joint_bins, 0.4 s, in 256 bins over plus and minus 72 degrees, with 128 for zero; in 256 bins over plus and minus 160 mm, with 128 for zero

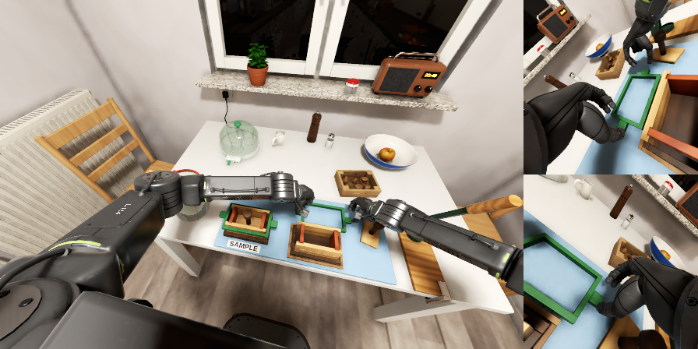R joints 61 53 -95 93 35 -36 69, 550 -237 68, 0 12 -99, 100 5 0, 36, tips 12 15 104, 19 64 106, 5 64 106, -8 34 56, -18 33 50. L joints 60 23 -86 96 36 -54 50, 506 -47 125, -2 -9 -100, -83 56 -3, 36, tips 12 -15 104, 19 -63 105, 5 -63 105, -8 -34 56, -18 -33 50. Torso joints 773. Base. Camera 131 16 691, 65 15 -75, 22 -98 0

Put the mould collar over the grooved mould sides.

128 128 128 128 128 128 128 115 128 128 128 128 128 128 128 128 128 128 128 128 128 128 128 122 116 130 110 110 113 166 113 128 128 128 128 128 128 128 128 128 128 128 128 128 128 128 129 128 128 128
